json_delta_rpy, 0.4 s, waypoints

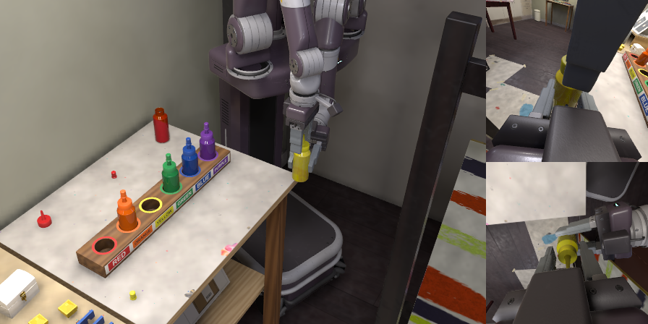R 339 -252 158, 1 -1 -100, -40 92 -1, 44. L 347 -252 96, 52 -82 -26, -84 -54 0, 42. Base. Camera 1146 -1083 997, -61 49 -62, 63 78 0

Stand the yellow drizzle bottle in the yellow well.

{"right": {"position": {"x": 5.4, "y": -5.0, "z": -0.1}, "rotation": {"roll": 0.1, "pitch": 0.5, "yaw": 49.5}}, "left": {"position": {"x": 0.1, "y": 0.0, "z": 0.1}, "rotation": {"roll": 0.0, "pitch": 0.2, "yaw": -0.3}, "grip": 0.39}, "base": {"forward": 0.1, "left": -0.2, "turn_left": 0.0}}
